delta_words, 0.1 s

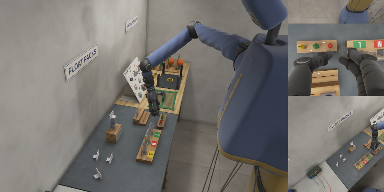R 123 972 1450, 28 94 -18, -34 -8 -94, 14, tips 0 -19 177, 15 17 178, -15 18 178. Base. Camera 1103, 1 50 87, 100 -3 0

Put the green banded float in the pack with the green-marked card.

R right 8 down 4 away 14 tipaway 1 ccw 13 tipleft 4t500500500i500500500m500500500 B500500500
